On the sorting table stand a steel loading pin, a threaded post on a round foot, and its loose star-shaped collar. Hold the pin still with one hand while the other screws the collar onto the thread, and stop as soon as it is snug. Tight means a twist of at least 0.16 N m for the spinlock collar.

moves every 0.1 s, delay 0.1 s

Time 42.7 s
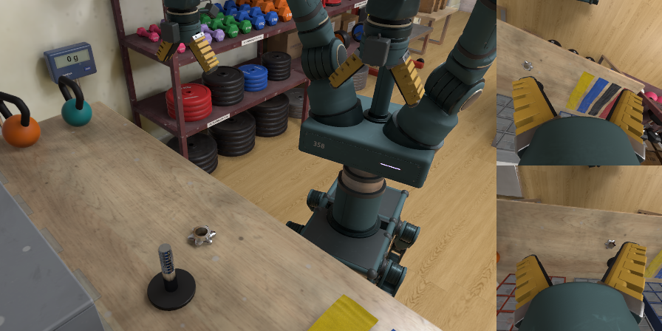C536 R465581457500600500586500449087e515524524 L550568396500600500586500449087e620525443

hold
R501504495500497500500 L497503499502497501500
R502511488500493500496 L494508498505493504500
R502520478500487500500 L489516495509488507500
R504528470500482500496 L485522493512484509500
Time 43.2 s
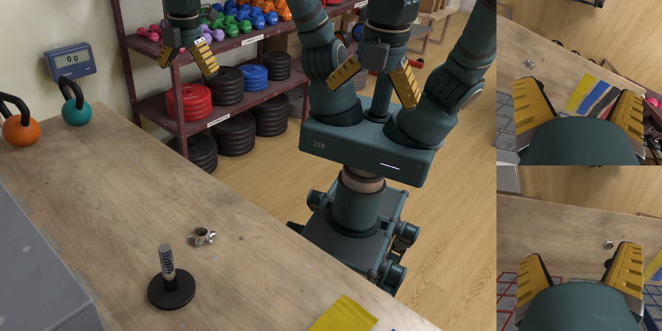C536 R465584454500600500589500455084e514524523 L548570396496600504589505455087e619525442

R504533465500478500500 L482525491514480511500
R505535463500477500497 L481526492515479511500
R505535462500477500500 L481526492515479512500
R506536462499477500496 L480527492515479512500
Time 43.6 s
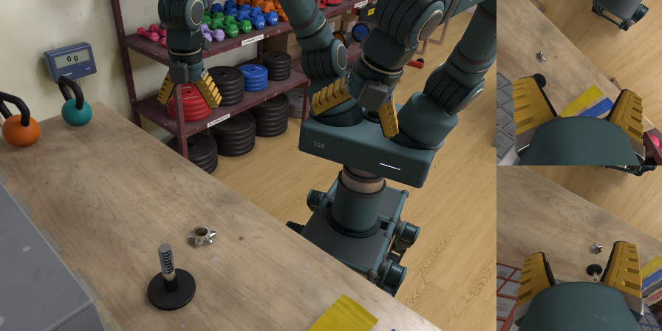C536 R467598439500600501599500485078e509529512 L541581393478595521595525484087e617529436

R505536462499477500500 L480526491515479512500
R505536462499476500500 L480526492516479512500
R505537463500476500500 L481526492515479512500
R505538464500476501500 L481526492515478512500
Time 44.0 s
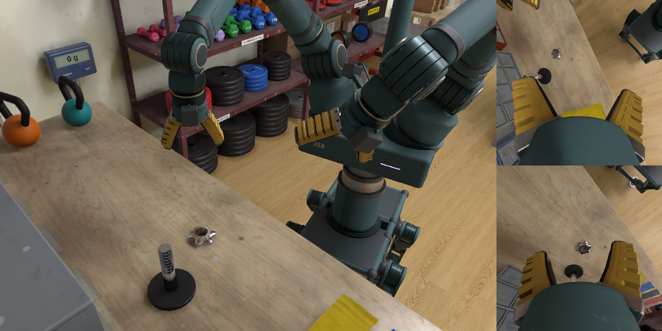C536 R469615421500600500597499523074e503540494 L532593389452582531588542525087e616535428

R505540466499477500500 L480526492515478512500
R504541467499476500497 L480527492516478513500
R503540470499478500500 L480527492515479513500
R504537472500479501500 L480526492515479512500
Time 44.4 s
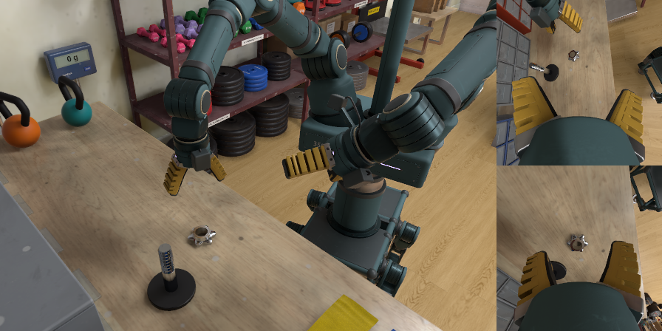C536 R471631408500600500584499554074e499552482 L523604385430565529567545559087e617541422

R503530478499483501500 L480525492515479512500
R502522484499488500500 L480526492515479512500
R501512491500494500500 L481527492515479512500
R501505496500497500500 L481527493515478513500
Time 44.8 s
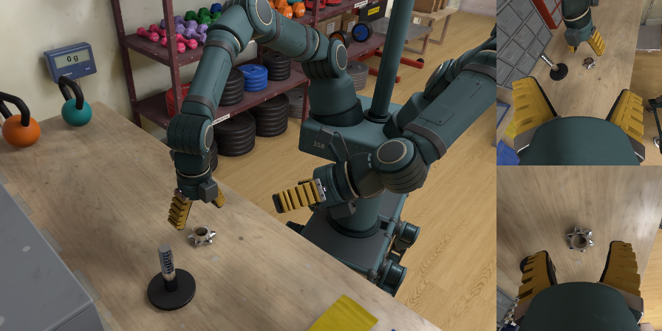C536 R472641401500600500573500568072e498561475 L515615382413547518538538584087e619550413

L482525492514479512500
L483523493513481511500
L485518494511484509500
L490514495508488507500
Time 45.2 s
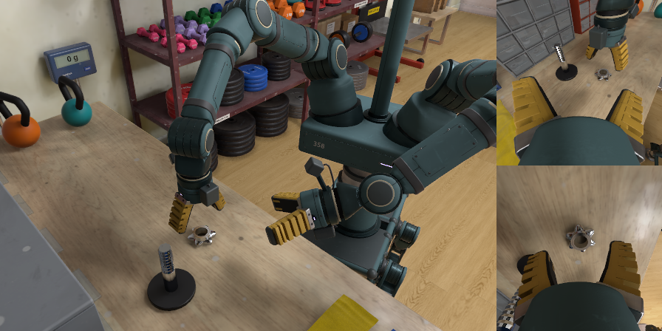C536 R472641400500600500572500569072e498561475 L508625379405531500508524597087e625568401

L494507497505493504500
hold
hold
hold
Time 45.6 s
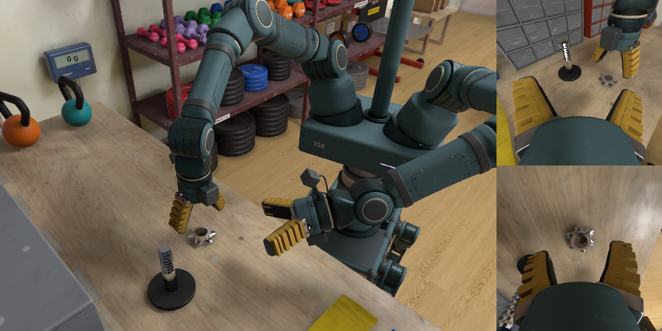C536 R472641400500600500572500569072e498561475 L506627378404528495501519598087e627576398

R500502500
R501508500 L500501500
R502516500
R502522499
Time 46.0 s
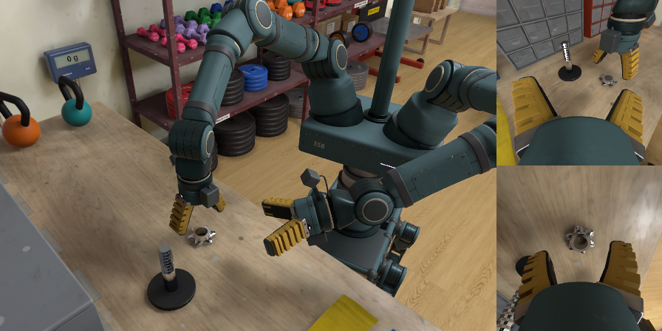C536 R473644400500600500572500569072e498562474 L506627378404528495501519598087e627576398

R501525499
R500522500
R500516500
R500509500
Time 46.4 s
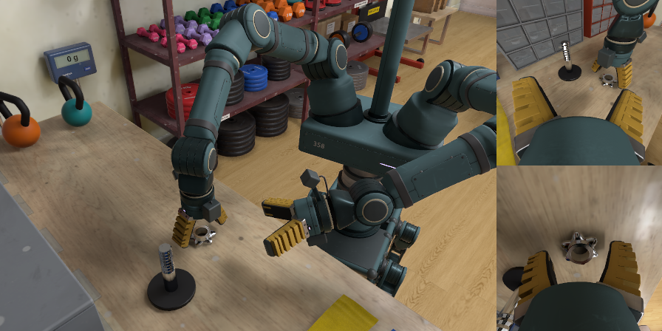C536 R473653400500600500572500569072e497567472 L506627378404528495501519598087e627576398

R500503500
hold
R501499500500500500460
R501499500500500500460
R500500500500500500460
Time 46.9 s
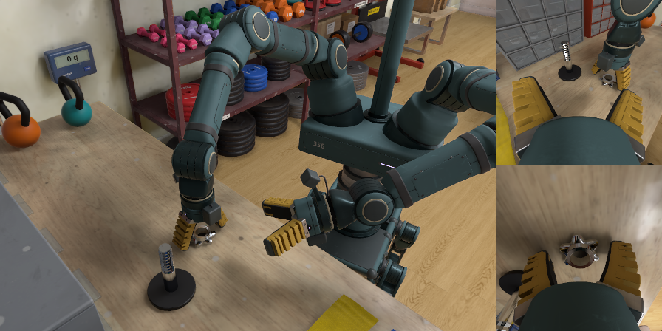C536 R473654400500600500572500569072e497567472 L506627378404528495501520598087e627576398

hold
R500500500500500500460
R500500500500500500490
R500500500500500500490
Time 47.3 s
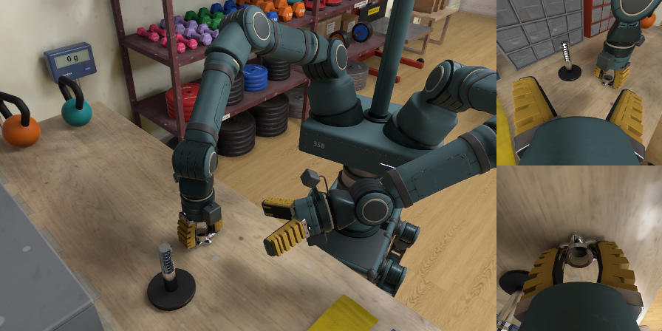C536 R473654400500600500572500569048e497567472 L506627378404528495501519598087e627576398

R500500500500500500490
hold
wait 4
R500493500500495500500
R500485500500488500500
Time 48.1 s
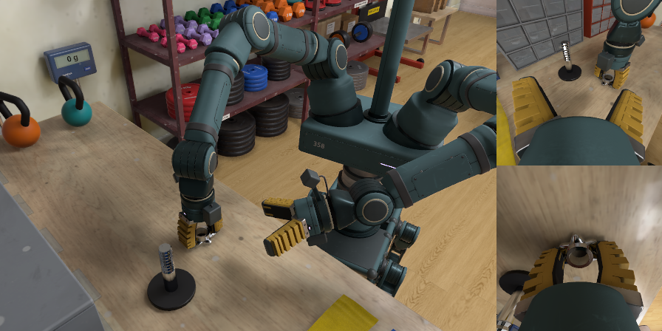C536 R473653400500600500571500571048e497566472 L506627378404528495501519598087e627576398

R500476500500481500500
R500470500500477500500 L499500500500499500494
R500466500500474500500 L491503497502497502500
R500464500500472500500 L481507494504495503485
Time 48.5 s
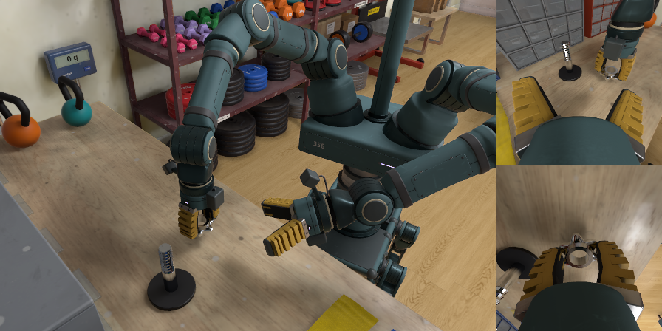C536 R473641400500600500545500589048e496562476 L505627378404527494499518598087e626577398

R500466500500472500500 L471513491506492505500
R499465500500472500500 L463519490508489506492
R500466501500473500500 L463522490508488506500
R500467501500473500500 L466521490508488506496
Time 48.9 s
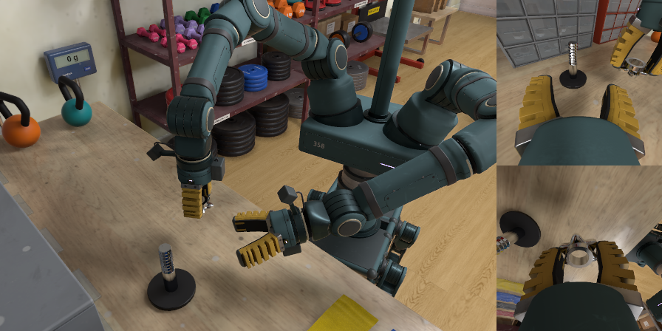C536 R473627400500600500507500600048e497558479 L491634374404521484485508599067e611583399

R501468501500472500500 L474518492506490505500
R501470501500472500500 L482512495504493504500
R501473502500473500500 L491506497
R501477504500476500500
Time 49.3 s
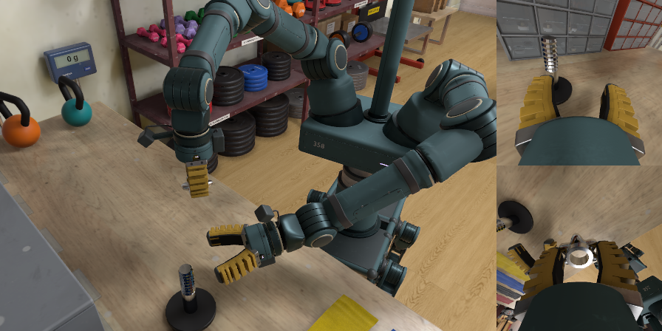C536 R473616401500600499472501596048e497555481 L483640371405517476475500597064e602588400

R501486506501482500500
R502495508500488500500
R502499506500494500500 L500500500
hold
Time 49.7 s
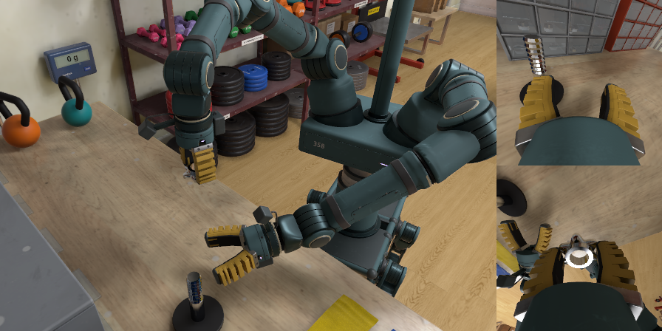C536 R474611404500600500450500586048e497552485 L483640371405517475475500597064e601589401

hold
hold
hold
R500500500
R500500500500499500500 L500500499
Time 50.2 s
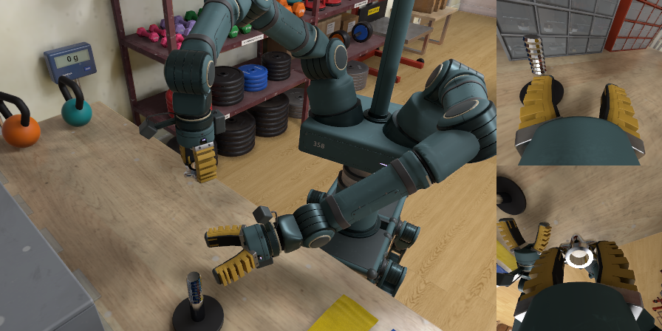C536 R474611404500600500450500586048e497552485 L483640371405517475475500597064e600588401

R502501498500495500500 L501502491
R504502497500491500500 L501505480
R506503496500488500500 L502507469e508530493
R507504495500485500500 L502508464e506535494
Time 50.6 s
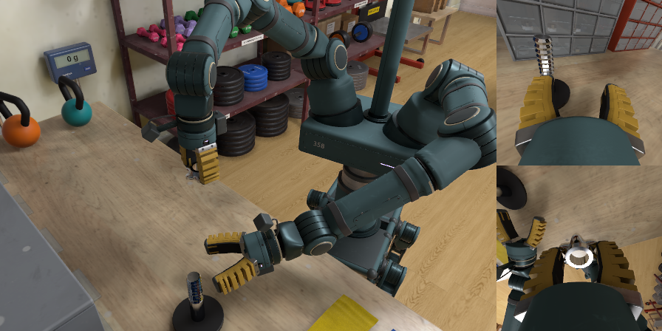C536 R475612403500600500440500580048e497553484 L483641364405517476475500597064e602595399

R507504495500484500500 L498508465e496529500
R508504495500484500500 L491508470
R506503496500486500500 L484506481500500500500
R504502498500490500500 L483503490
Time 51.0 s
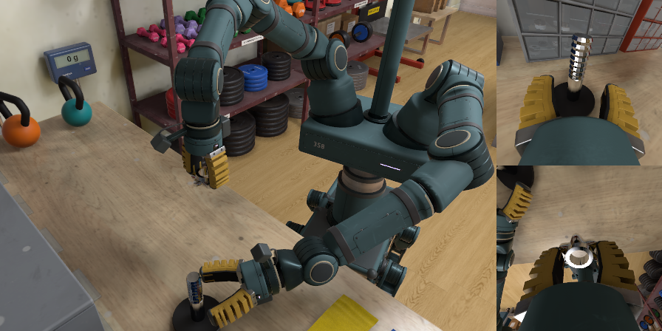C536 R478613401500600500426500567048e496554483 L481644352405517475475500597064e599604400

R503501499500495500500 L488501497
hold
hold
R500499500500500500500 L500499500500500500460
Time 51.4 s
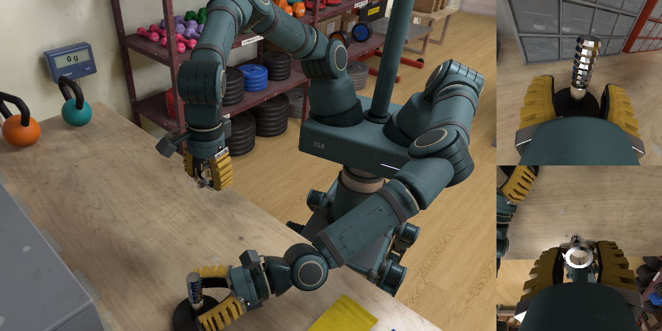C536 R479614400500600500421500562048e497555482 L478645351405517475475500597064e592605403

L499499500500500500460
L499500500500500500460
hold
hold
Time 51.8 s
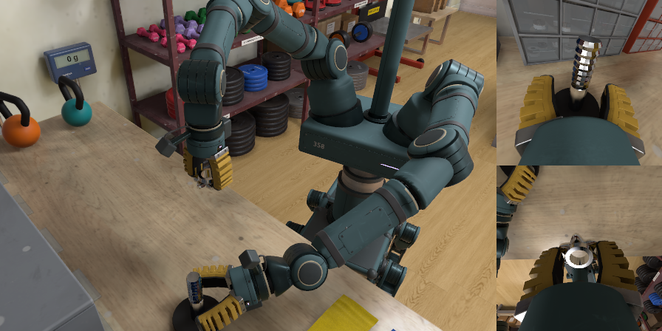C536 R479614400500600500421500562048e496555482 L477645351405517475475500597053e591605403

L500499500500500500460
L500499500500500500471
L500500500
hold
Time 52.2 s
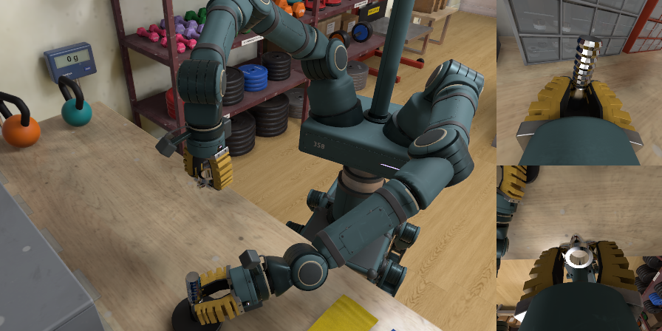C536 R479614400500600500421500562048e497555482 L477645351405517475475500597022e591605403

hold
L500493506500503500500
L500487513500506500500
L499485526500512501500
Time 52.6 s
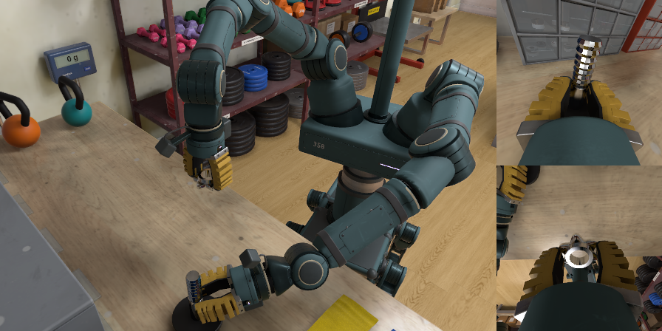C536 R479614400500600500421500562048e497555482 L478645352404518478477500597021e592604403

L499488536500516501500
L499492543500520501500
L499494545500521501500
L500496546499522501500
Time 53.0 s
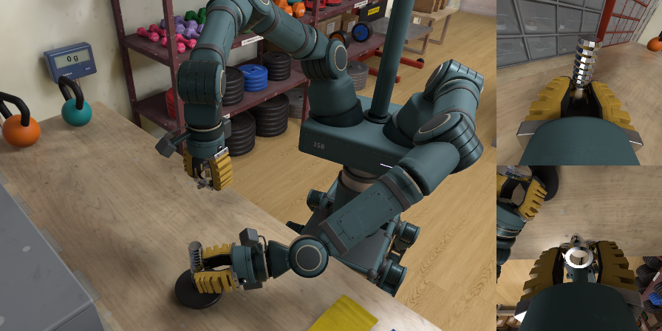C536 R479614400500600500421500562048e497555482 L477642369402518504504499600021e592595403

L500496547499522501500
L499496544500522500500
L499497539500519500500
L499501530500514501500
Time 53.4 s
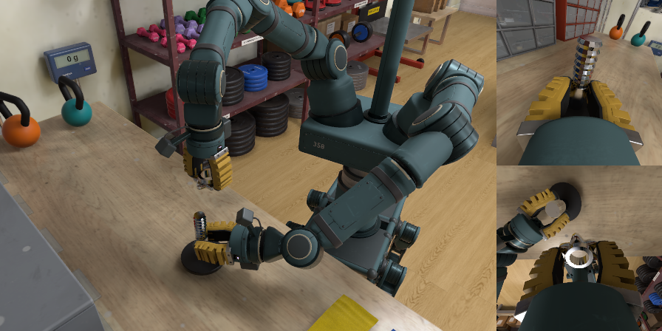C536 R479614400500600500421500562048e497555482 L477642385406518530530499595021e590593405

L499504521500510501500
L500506510500505501500
L500505503
hold
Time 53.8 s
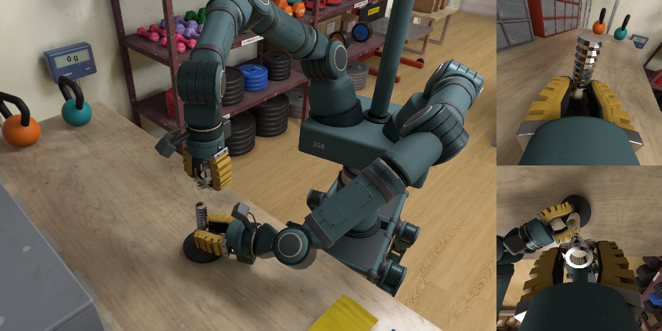C536 R479614400500600500421500562048e497555482 L477645392410518541541500591021e587594407

hold
hold
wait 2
R498504495
R496510490
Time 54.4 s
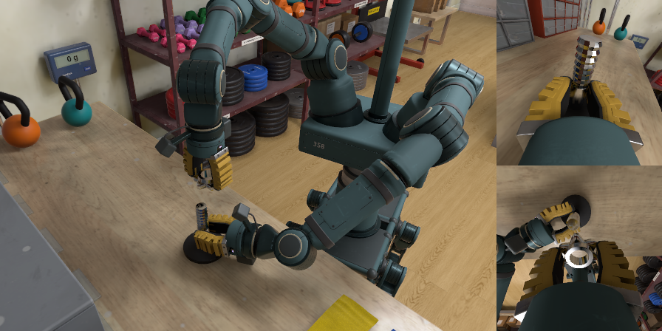C536 R479614400500600500421500562048e496555482 L477645392410518540541500591021e587595406

R494516486 L500500500
R494517486
R495515489
R496511493
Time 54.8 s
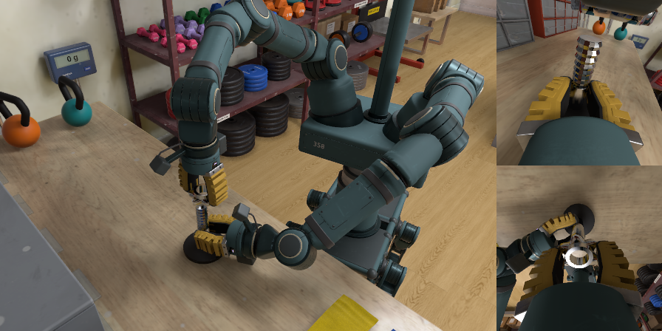C536 R477620395500600500421500562048e496561477 L477645392410518541541500591021e587595406

R498506497
hold
hold
hold
R500500500
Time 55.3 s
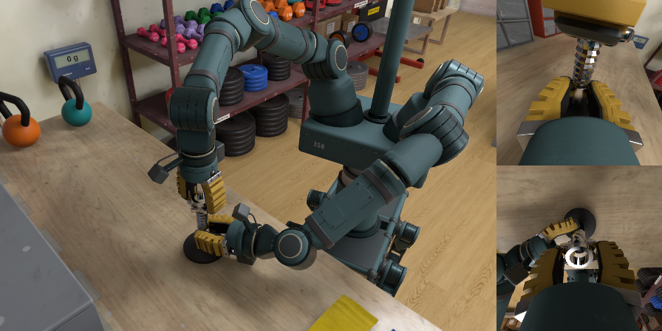C536 R476623393500600500421500562048e496563475 L477645392410518540541500591021e587595406

R500501500
R499503500
R499504500
R500505500
R500506500
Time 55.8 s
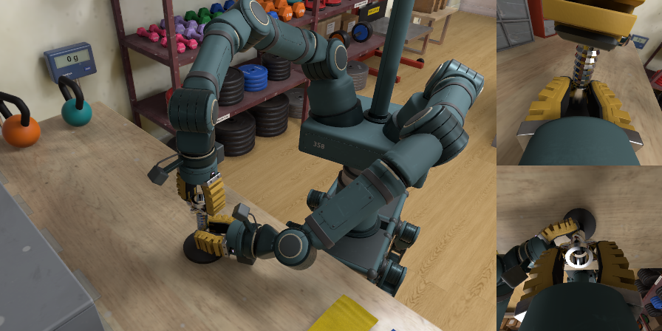C536 R476624393500600500421500562048e496564475 L477645392410518540541500591021e587595406

R500506500
R500506500
R500505500
R500499500 L500498500
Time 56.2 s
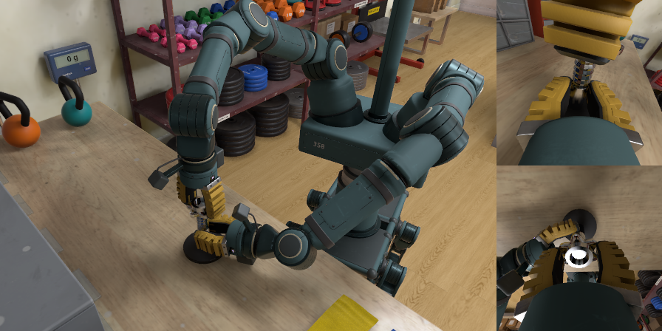C536 R475626393500600500421500562048e496565474 L477645392410518541541500591021e587595406

hold
hold
hold
hold
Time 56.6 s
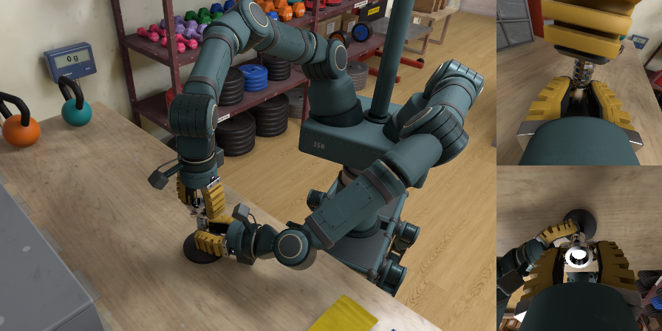C536 R475626393500600500421500562048e496565474 L477645392410518541541500591021e587595406

hold
R501500501500511500500
R501500501500525500500
R501501501500539500500
R501501500500550500500
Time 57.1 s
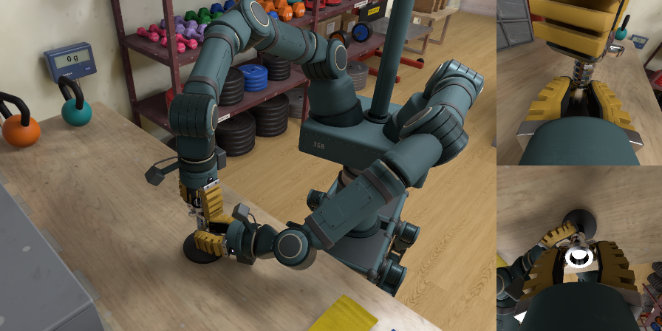C536 R475626393500600500438500578048e496564474 L477645393410518541541500591022e587595406

R501501500500555500500
R501501500500557500500
R501501501500556500500
R500501501500556500500
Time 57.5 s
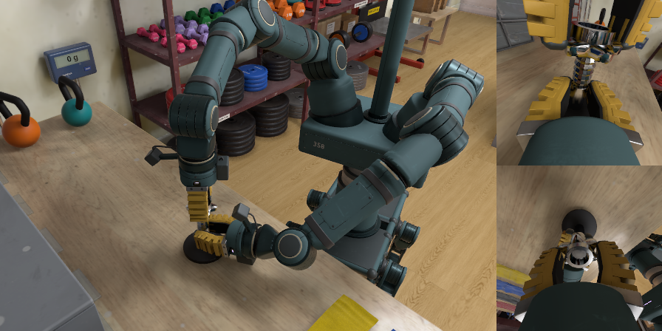C536 R476626393500600500521500598048e500561473 L477645393410518541541500591022e587595406

R500501501500556500500
R500501501500557500500
R501501501500556500500
R501501501500556500500
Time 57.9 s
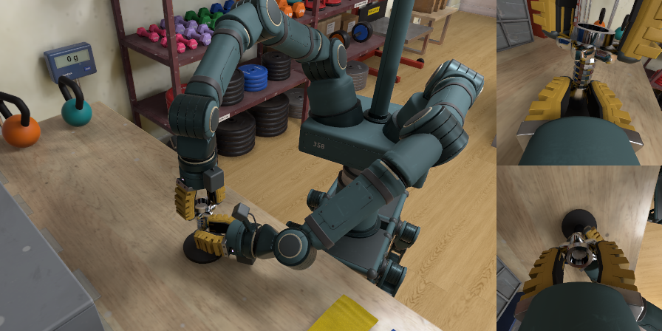C536 R475626393500600500579500561048e503559472 L477645393410518541541500591022e586595407

R501501501500557499500
R500501501500557499500
R501501501501556500500
R501501501501556500500
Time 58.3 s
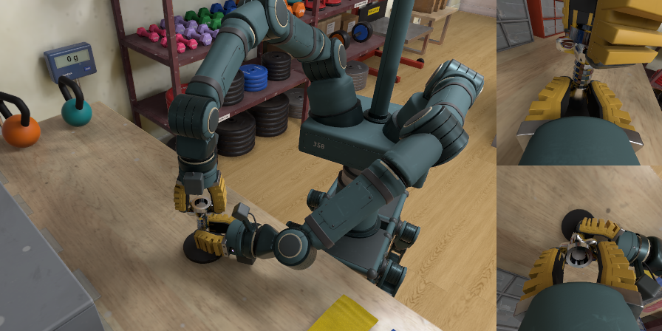C536 R475627393500600500599500484048e506558470 L477645393410518541541500591022e587595406

R501501501500556500500
R501501501500555499500
R501501501500557499500
R501501501500557500500
